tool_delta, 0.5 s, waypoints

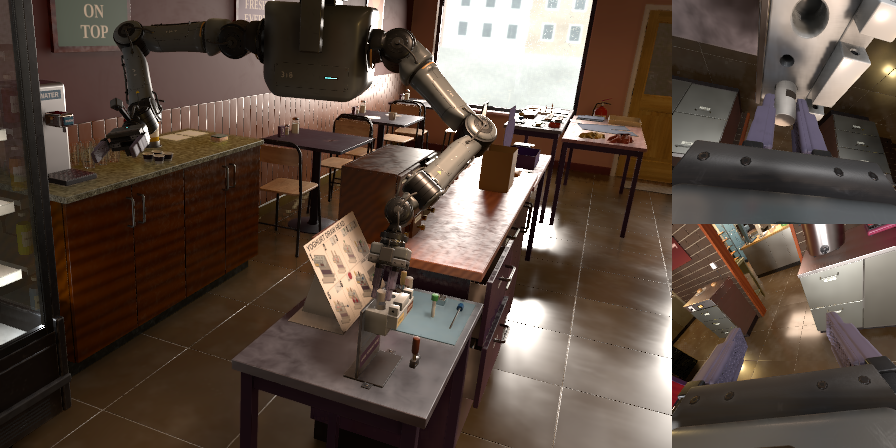R -540 357 1528, -6 24 -97, -97 22 12, 94. L 152 634 1368, -16 90 -40, 93 1 -36, 23. Base. Camera 860, 2 32 95, 100 -6 0

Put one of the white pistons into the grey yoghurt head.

R500500499500500500500 L514498517499502500477 B500500500
